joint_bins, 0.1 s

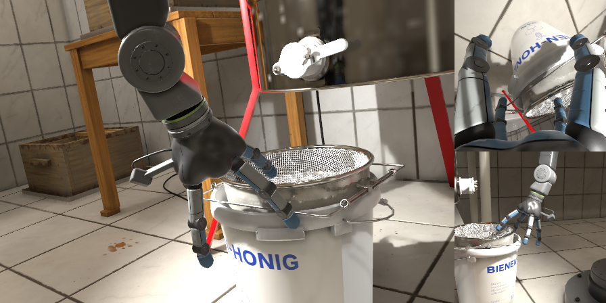R joints 59 117 19 67 -23 -16 -45, 376 -199 257, 42 -1 -91, 91 -3 42, 150, tips 0 -86 147, 87 0 146, 0 88 146, -86 0 146. Camera -47 -571 454, 73 65 -19, 64 -76 -15

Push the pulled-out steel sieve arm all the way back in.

132 117 124 147 129 120 127 255 128 128 128 128 128 128 128 128 128 128 128 128
